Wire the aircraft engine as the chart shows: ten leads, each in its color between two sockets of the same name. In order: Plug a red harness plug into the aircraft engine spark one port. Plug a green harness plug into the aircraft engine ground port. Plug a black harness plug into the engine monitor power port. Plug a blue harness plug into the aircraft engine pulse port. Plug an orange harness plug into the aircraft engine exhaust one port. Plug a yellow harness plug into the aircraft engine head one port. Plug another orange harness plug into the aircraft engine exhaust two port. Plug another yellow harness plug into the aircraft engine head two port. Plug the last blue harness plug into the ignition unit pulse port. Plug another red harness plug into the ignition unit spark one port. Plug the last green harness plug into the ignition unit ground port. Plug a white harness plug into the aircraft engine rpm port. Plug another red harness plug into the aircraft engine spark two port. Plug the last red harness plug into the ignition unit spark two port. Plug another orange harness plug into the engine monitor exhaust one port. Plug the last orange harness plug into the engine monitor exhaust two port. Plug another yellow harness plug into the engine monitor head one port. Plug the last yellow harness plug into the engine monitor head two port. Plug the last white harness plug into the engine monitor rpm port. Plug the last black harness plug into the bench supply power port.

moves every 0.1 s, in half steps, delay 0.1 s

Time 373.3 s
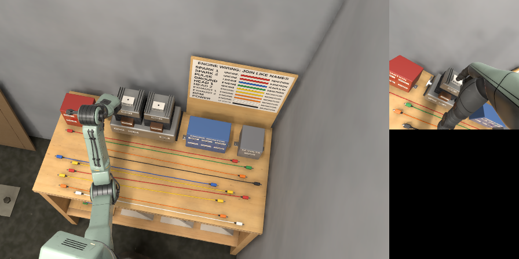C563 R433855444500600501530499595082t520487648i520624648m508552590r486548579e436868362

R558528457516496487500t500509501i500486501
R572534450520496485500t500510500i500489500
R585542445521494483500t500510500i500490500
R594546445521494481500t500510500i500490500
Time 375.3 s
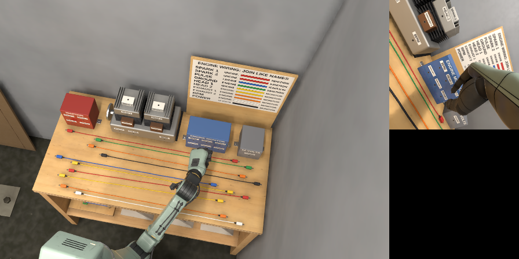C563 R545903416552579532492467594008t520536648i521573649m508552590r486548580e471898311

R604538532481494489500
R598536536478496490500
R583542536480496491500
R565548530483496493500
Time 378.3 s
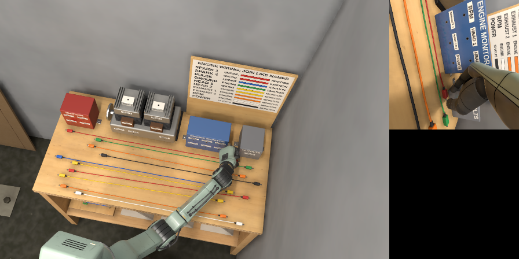C563 R576925425559579519478494597009t520536649i521576650m508552590r486548580e491885326

R499524502
hold
R500508500
hold
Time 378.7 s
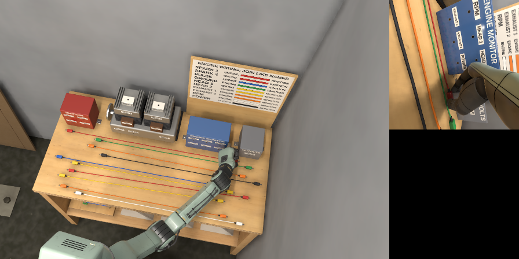C563 R576929426559578521478491597008t518537648i521576650m508552590r486548580e491885326

hold
hold
R500504500t502503500i500497500
R500502500t501504500i500496500
Ri500496500
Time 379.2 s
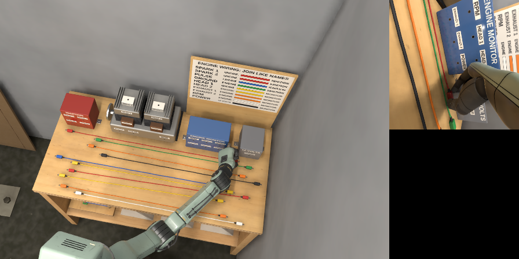C563 R576929425559578521478491597006t518538648i521573650m508552590r486548580e490885326

Rt501505500i500495500
Rt501501500i500499500
Rt502507498i501494498m500500498r500500499
Rt503512497i502488497m500499496r500500496
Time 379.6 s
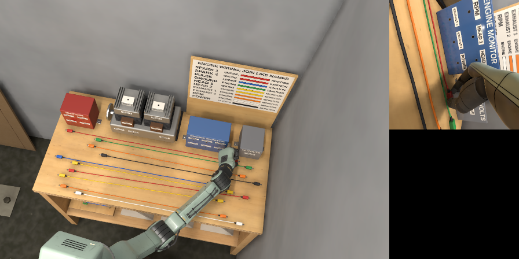C563 R576929425559578521478491597004t518539649i521571650m508553590r486548580e490885326

R500500500t503515496i502487496
R500490500m500500496r500500496
R500478500i502488496m500500496r500500497
R500466500m500500496r500500497
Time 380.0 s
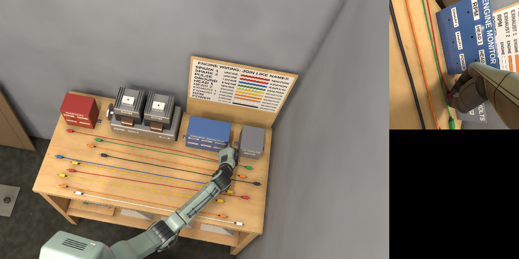C563 R576926426559578521478491597001t518540649i522568650m508552584r486548574e490885326

R500464500m500500496r500501497
R500468500
R500474500m500500496r500501497
hold
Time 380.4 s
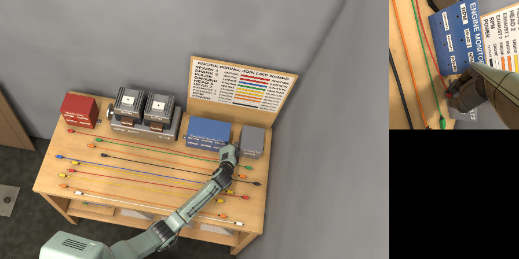C563 R576920425559578521478491597001t518540649i522568650m508552580r486549571e491885326

R502496501m500501497r500501497
hold
hold
Rm500501499r500502499
R498496499499500502500t503518495i502485495r500501500
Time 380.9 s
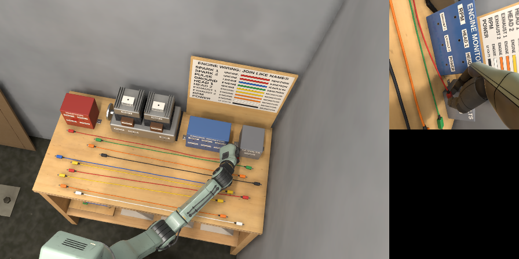C563 R576919426559578521478491597002t518540649i522568650m508554577r486551568e491884326

R497482492498500510500t505528490i505475489m500500501
R495464482498500521500t506536484i506467483m500500501
R484446476494500534500i507467483
R470438474491500546500t509536484i507467483m500500499
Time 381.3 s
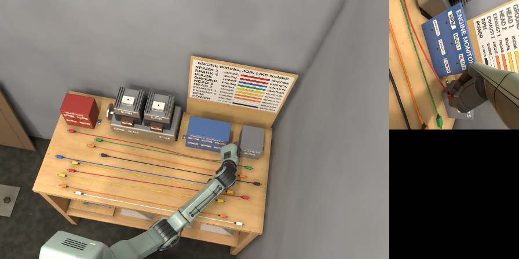C563 R574912422546587519480490597000t514542648i522567649m508554577r486551568e495882327

R449436482490500552500r500500499
R427440492488500558500t512535485
R410444500486500557500
R400448505488500554500
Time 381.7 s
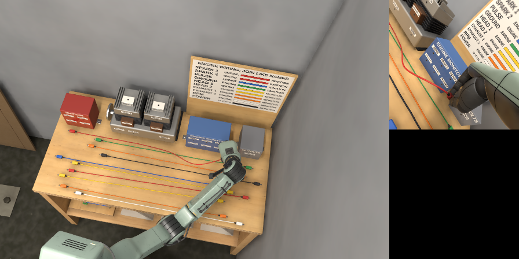C563 R557899419508599511484490598000t513542648i522567649m508554576r486551567e501875332

R396450509489500550500t513536484i506468484
R397450512491500546500
R396452514491500540500
R395452516493500536500
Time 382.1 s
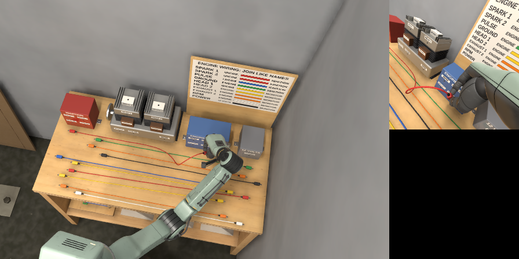C563 R533888421475597505487492599000t513542648i523566649m508554576r486551567e500873336

R394452519494500534500t514536484
R395452520494500530500
R396452525495500526500
R397452532495500526500
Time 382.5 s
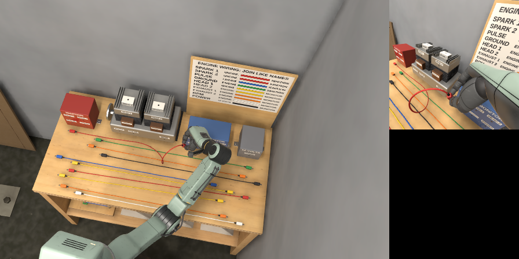C563 R509877426455589501490494599000t513542648i523566649m508554576r486551567e494874340

R400454540495498526500t515536484
R403454547496498524500
R407456558495500522500
R415458566495500522500
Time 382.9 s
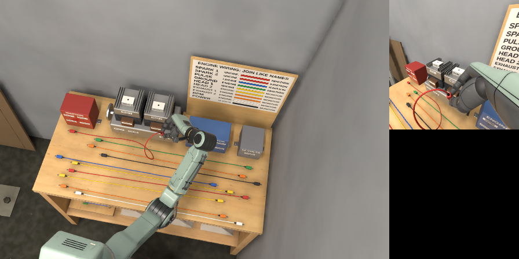C563 R486866436440580497490496599000t514542648i523567649m508554576r486551567e488871348

R420458574498500521500
R424460580498502521500t516537483i506469484
R428462586498502519500
R433466589499502517500
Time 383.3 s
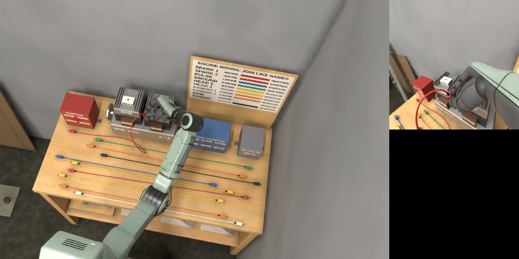C563 R468857454428569494490498599000t516542648i522567649m508554576r486551567e483862359

R447476588498502514500
R458486587499502513500
R476504575500502509500
R494524559t509538483
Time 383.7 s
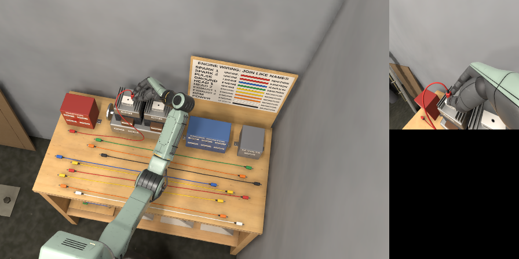C563 R458854472422562492489499599001t522541649i522567649m508554576r486551567e480847370

R503532534t506538483i506469485
R505530513503504499500
R505526504i506470485
R502522501t502531488i504476490m500501499r500501499
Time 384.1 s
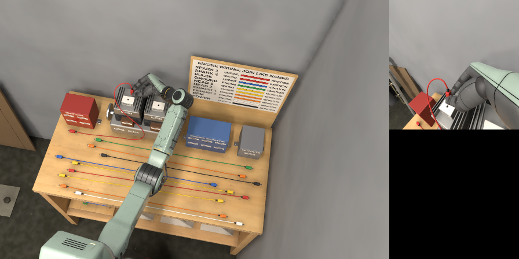C563 R459860477421561493490498600001t524541649i522567650m508554576r486551567e479845372

R500514500t501523492i503483494m500501498
Rt501519494i501486495
Ri500484493
Rm500500501r500500501
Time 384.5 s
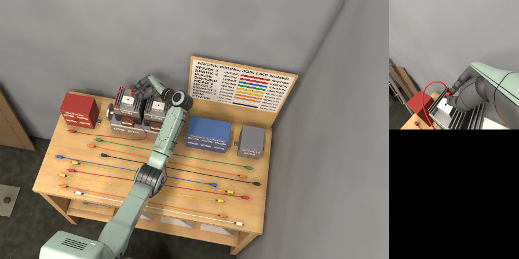C563 R458862477422562494491498600002t521541649i522569650m508555574r486552566e479846371

hold
Rt504520493i502483494
Rt503521493i502482494
R503500499i502481493
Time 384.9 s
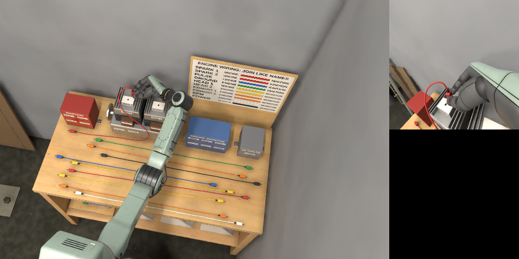C563 R459862477422562494491498600002t521541649i522569650m508555575r486552567e479846371

Rt503522492i503480492
Rt504523492
Ri504479492
R498500499t504524491i504479491
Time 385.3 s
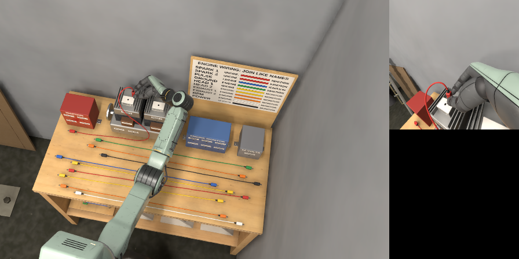C563 R459862477422562494491498600001t520541649i522568650m508555575r486552567e479846371

Rt504525491i504478491
Rm500499500
Rt504526490i503477490
R494500498t504527490i504476490
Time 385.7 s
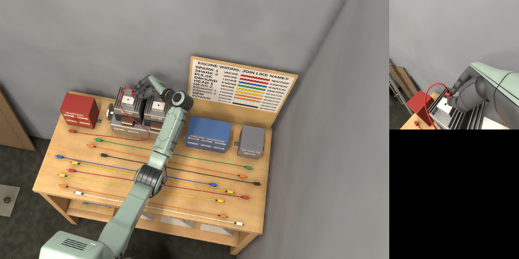C563 R459862477422562494491498600001t519541649i522568650m508554575r486552567e479846371

R480500491501500498500
R470502489502500496500t505528489i505475489
R470508489t505530488i505473488
R478514490501500498500t506532487i506471487
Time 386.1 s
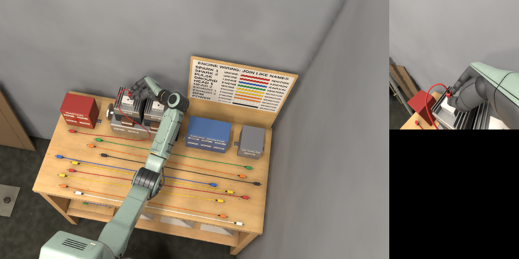C563 R453863475423563495491497600000t519541649i522568650m508554575r486552567e476852369

R489518495t506534485i506469485
R498518499
R500516500t506535485
R500512500t507536484i507467483
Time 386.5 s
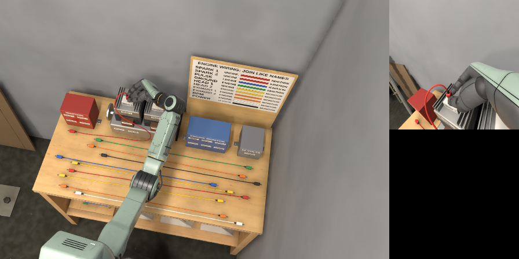C563 R452866474423564495491497600000t518542648i522568650m508554575r486552567e475854368

hold
hold
hold
hold
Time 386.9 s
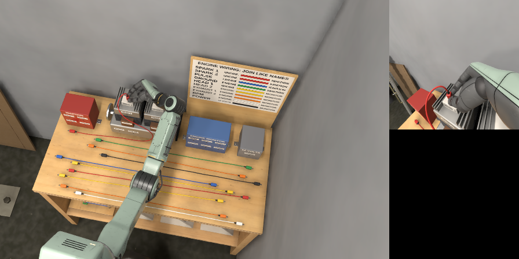C563 R452866474423564495491497600000t517542648i522568650m508554575r486552567e475854368

hold
R498510499
R498512499
R498512499
R498514499
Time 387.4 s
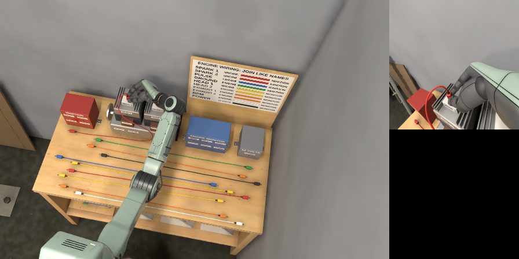C563 R452866474423564496491496600000t517542648i522567650m508554575r486552567e475854368

hold
hold
R496512500495498496500
R495512502492500492500
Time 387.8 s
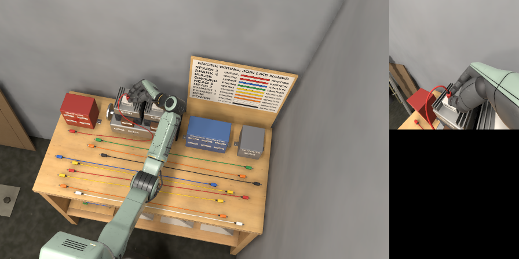C563 R452867474423564495491497600000t518542648i522568650m508554575r486552567e475854368

R495518502492500492500
R496522500
R496524498
R498522499
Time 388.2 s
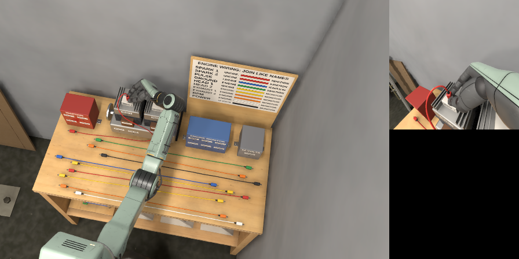C563 R452868474425566493491500600000t518542649i522567650m508554575r486552567e474853369

R496522498
hold
R496514498
R496506498t506536484i507467483
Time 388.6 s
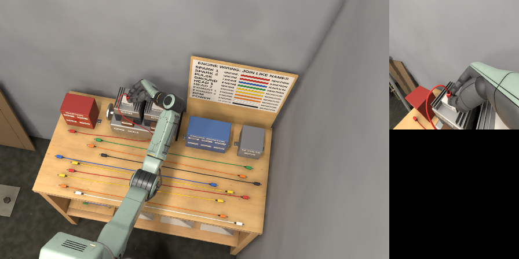C563 R452868474425566493491500600000t518542648i522568650m508554575r486552567e474852369

hold
hold
R500500500500500500500
hold
hold
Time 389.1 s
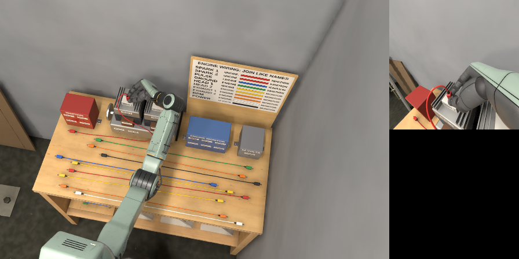C563 R452868474426566493491501600000t517542648i522568650m508554575r486552567e474853369

hold
Rt506531487i506471486
Rt502514496i502487496
Rt500499500i500501500
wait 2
Rt501500500i500500499
Rt500498500i499501500
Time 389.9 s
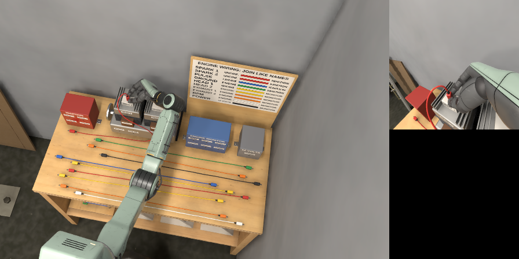C563 R452868474426566493491501600004t517540649i522570650m508554575r486552567e474853369

Rt501495500i499505500m500500502r500499502
Rt501495500i499507500m500499506r500497507
Rt502496500i500504500m500499509r500497508
Rt502499500m500500506r500498508
Rt501501500m500500503r500499505
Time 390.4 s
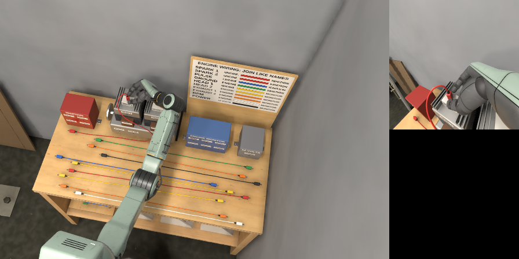C563 R452868474426566493491501600011t519534649i521576650m508553583r486549575e474853369

Rt500502500m500500503r500500503
R511488500r500500502
R522472501m499500503
R541450491502500496500m499500503
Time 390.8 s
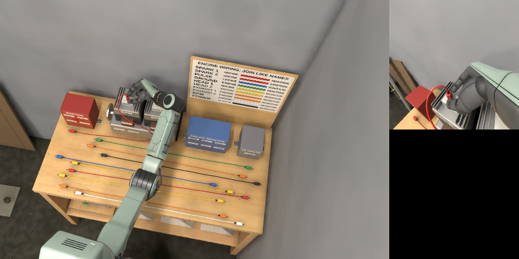C563 R454866475426566493491500600009t520536649i521576650m508553586r486548579e476851370

R557434479505502493500
R555440463509502489500m500500502
R544462449511502485500
R535474443511504485500
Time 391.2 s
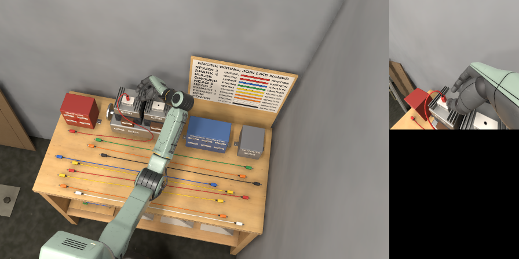C563 R465854469430572498493496600009t520536649i521576650m508552589r486548580e481853366

R539474441512504483500
R549474432513504480500
R562474422515506476500
R573478418515508471500
